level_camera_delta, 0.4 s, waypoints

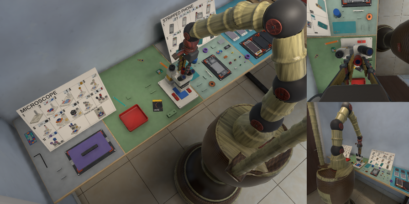R 193 1051 741, 0 100 0, 59 0 -80, 26. Base. Camera 2092, 3 89 46, 100 -3 0

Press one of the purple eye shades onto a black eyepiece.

R500501501500500500511 B500500500
